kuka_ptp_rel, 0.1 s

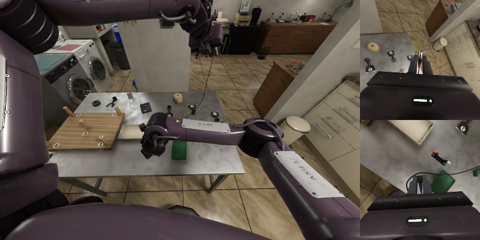R joints 75 -8 -91 90 -76 -39 -54, 394 196 143, 38 27 -89, 79 -60 16, 12. L joints 132 17 -118 77 -41 14 -20, 691 -11 490, 64 -39 -66, -21 -92 33, 12. Torso joints 796. Base. Head 12 49. Camera 133 17 684, 64 13 -75, 20 -98 0

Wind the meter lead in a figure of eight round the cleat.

R: PTP_REL {A1 3.79, A2 -0.12, A3 0.12, A4 1.20, A5 -0.61, A6 3.60, A7 2.38}
R: GRIP(0.0)
L: PTP_REL {A1 0.73, A2 1.78, A3 0.49, A4 3.97, A5 -0.81, A6 -0.25, A7 0.97}
L: GRIP(0.4)
SET_torso({t1 0.8})
